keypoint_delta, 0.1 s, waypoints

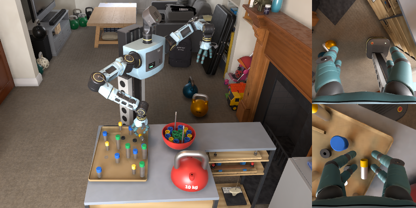R -86 1111 1335, -10 97 22, 91 0 40, 33, tips 19 -25 131, 19 25 131, -19 25 131, -19 -25 131. L 368 802 1796, 0 100 0, -61 0 -79, 112, tips 19 66 131, 19 -66 131, -19 -66 131, -19 66 131. Base. Camera 1158, 1 56 83, 100 -2 0

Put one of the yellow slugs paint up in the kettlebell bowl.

R500501500495499498503499502t500500500i500500500m500500500r500500500 L500500500500500501500500501 B500500500
